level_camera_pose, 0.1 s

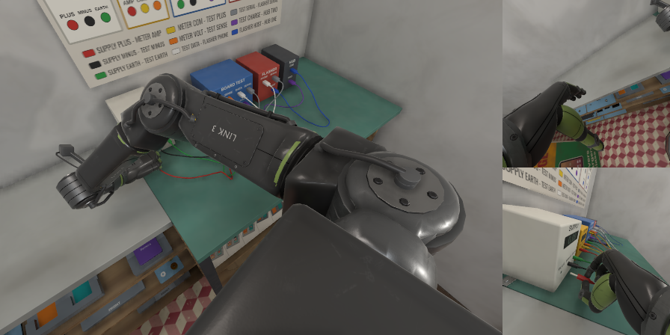R -290 525 449, -2 82 57, 73 -38 57, 0, tips 18 36 106, 19 55 108, 6 45 63, -10 43 56, -22 42 51. L -446 310 -128, 0 100 0, 77 0 -64, 96, tips 15 12 123, 21 -106 124, 4 -106 125, -13 -107 122, -28 -104 102. Base. Head -50 51. Camera 568, 0 78 62, 100 0 0
R427631362498582557573462557000t500500500i500500500m500500500r500500500l500500500 L389578218500600500577500436096t500500500i500500500m500500500r500500500l500500500 B500500500 E500500

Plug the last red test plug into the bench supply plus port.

R427633363498582557573462557000t503518489i504483488r499501499
